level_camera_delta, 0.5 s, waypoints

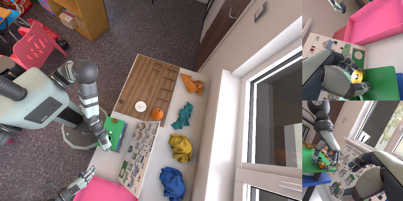R -254 842 -96, 27 75 60, 82 -51 27, 50, tips 13 8 105, 20 71 105, 5 71 105, -8 34 55. L -187 899 34, 0 100 0, -42 1 91, 33, tips 20 -16 104, 20 -63 105, 4 -61 105, -8 -34 50. Base. Camera 1829, 9 93 35, 100 -10 0

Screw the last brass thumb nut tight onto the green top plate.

R500500500500500500501t500500500i500500500m500500500r500500500 L500501500500452500501t493500500i500501500m501498500r500500505
